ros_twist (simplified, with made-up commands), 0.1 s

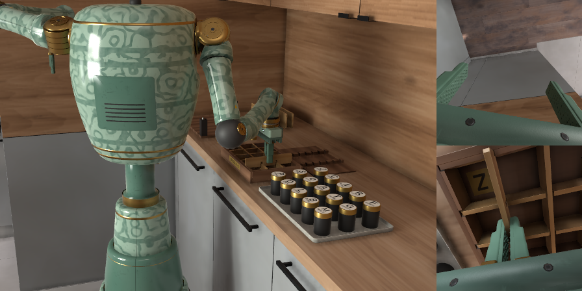R 128 -432 58, 0 -1 -100, 93 38 -1, 5. L 425 368 303, 0 0 -100, 0 100 0, 110. Base. Camera -1687 -367 674, 95 6 -30, 7 -100 1

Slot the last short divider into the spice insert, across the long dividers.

right_twist: {linear: {x: 0.000, y: -0.002, z: -0.024}, angular: {x: 0.00, y: 0.00, z: 0.00}}
right_gripper: {position: 0.000}
left_twist: {linear: {x: 0.000, y: 0.000, z: 0.000}, angular: {x: 0.00, y: 0.00, z: 0.00}}
left_gripper: {position: 0.110}
cmd_vel: {linear: {x: 0.000, y: 0.000}, angular: {z: 0.00}}
